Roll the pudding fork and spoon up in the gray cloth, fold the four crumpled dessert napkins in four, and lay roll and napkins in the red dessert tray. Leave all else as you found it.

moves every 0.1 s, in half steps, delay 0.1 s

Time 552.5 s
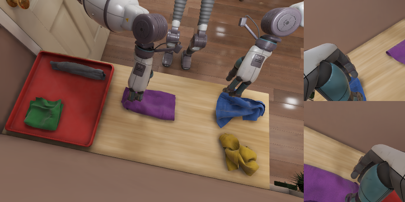C574 R493662308501600500455500410038t522528653i529587654m506587654e420618414 L582657314488599491528513595038t521471653i530413654m506413655e702568369

R527504492501528502500e535506451 L546506504504500494500e538526529
R531506491501530502500 L546510502504500494500
R530504489501532502500 L545508501504502494500
R531510491501532502500 L546512502504502494500
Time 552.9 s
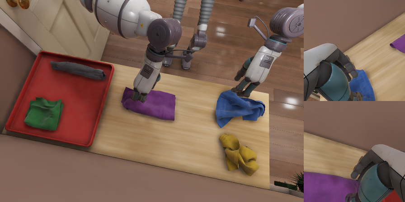C574 R499662307500600500438500422038t522528653i529587654m506587654e426620404 L591658315492599493529509595038t521471653i530413654m506413655e709571375

R528508490501532502500 L544510503504500494500
R531510491501532502500e546510451 L541510502505500496500e527518528
R531510491501534502500e543496450 L539510501505502496500e529528526
R531512491501534502500e542484451 L539512501502502495500
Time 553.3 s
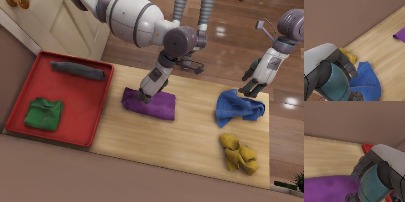C574 R504664305500600500422500438038t522528653i529587654m506587654e435623395 L600661316495600497530505595038t521471653i530413654m506413655e715573380

R531510491501532502500e540478453 L535512502502502495500
R528512490500532500500e541476455 L531510504503500497500
R526514490500532500500e540476458 L529510502503500497500
R526514490500532500500e540466458 L526510501503500497500
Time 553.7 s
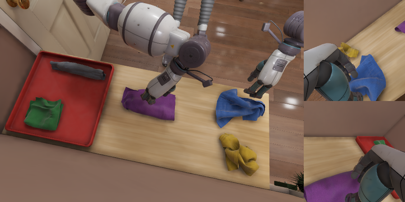C574 R510667303500600500409500458038t522528653i529587654m506587654e443620385 L607663316498600498531502595038t521471653i530413654m506413655e719576385

R527514492502530499500e539458460 L520506501
R524514491500528500500e537454463 L515504501501500497500
R521516494500528500500e535464468 L509502501
R521516494500526500500e536470470
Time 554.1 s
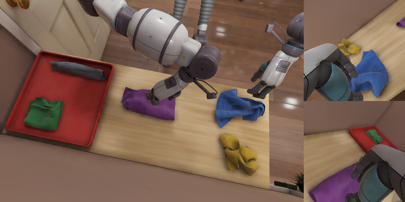C574 R516670301500600500403500477038t522528653i529587654m506587654e451612378 L611664317500600500531500595038t521471653i530413654m506413655e721577387

R519514493502524499500e532478476
R519514493500522500500e530486478
R514516497501520502500e527490481
R512516498500516500500e522494485
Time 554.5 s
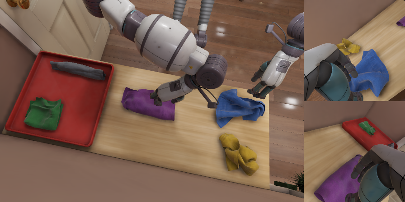C574 R519673300500600500400500494038t522528653i529587654m506587654e458608372 L612664317500600500531500595038t521471653i530413654m506413655e721577387

R509516497500514500500e517494489
R508518499500512500500e516492490
R506518498500510500500e514490491
R504518499500508500500e509494495
